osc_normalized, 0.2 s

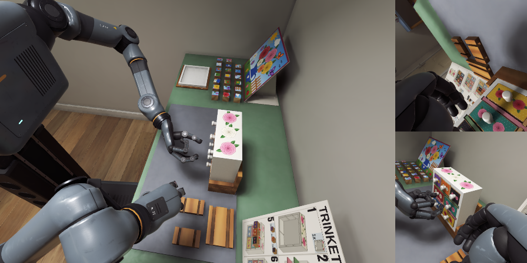R 454 -179 240, -20 37 -91, 87 49 0, 25, tips 17 26 123, 25 68 124, 6 68 124, -13 40 66. L 534 12 178, 98 -15 -14, 18 94 30, 39, tips 17 -19 124, 26 -74 125, 6 -75 124, -13 -40 66. Base. Camera 547 -357 719, -2 64 -77, 100 4 2

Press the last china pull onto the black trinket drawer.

[0.000, 0.000, 0.000, 0.000, 0.000, 0.000, 0.49, 0.000, 0.000, 0.000, 0.000, 0.000, 0.000, 0.000, 0.000, 0.000, 0.000, 0.000, 0.000, -0.139, 0.207, -0.177, -0.081, 0.236, 0.028, 0.16, 0.000, 0.000, 0.000, 0.000, 0.000, 0.000, 0.000, 0.000, 0.000, 0.000, 0.000, 0.000, 0.000, 0.000, 0.000]
